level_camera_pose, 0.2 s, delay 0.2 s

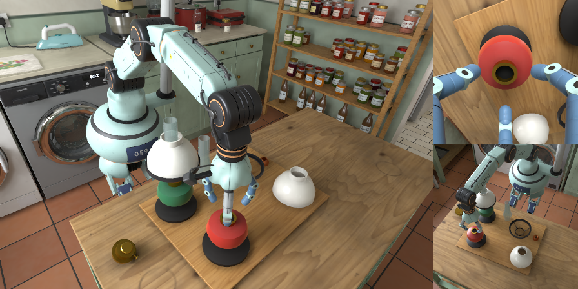R 44 474 428, 2 100 0, 10 0 99, 69, tips 0 -43 147, 37 22 147, -37 21 147. Base. Camera 633, 2 58 82, 100 -4 0
R511618357502600500510500599069t500500500i500500500m500500500 B500500500

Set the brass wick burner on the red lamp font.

R511619357502600500468501595069
